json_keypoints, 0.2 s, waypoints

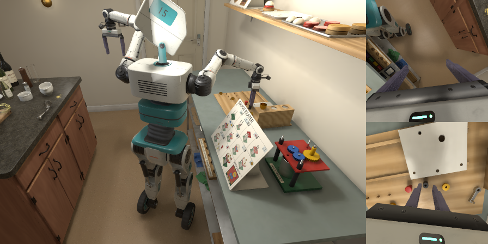R 511 -497 67, -1 0 -100, -98 -19 1, 36. L 330 501 384, 0 0 -100, 0 100 0, 128. Base. Camera -961 -508 835, 77 29 -56, 35 -94 -1
{"right": {"points": [511.4, -497.4, 186.9, 538.4, -491.7, 66.8, 483.0, -502.6, 67.1]}, "left": {"points": [329.6, 501.2, 504.0, 329.6, 575.2, 384.0, 329.6, 427.2, 384.0]}, "base": [0.0, 0.0, 0.000]}

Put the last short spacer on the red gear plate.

{"right": {"points": [515.3, -496.3, 183.8, 543.2, -490.7, 63.9, 487.9, -501.6, 63.7]}, "left": {"points": [329.2, 501.3, 504.0, 329.2, 575.4, 384.0, 329.3, 427.4, 384.0]}}
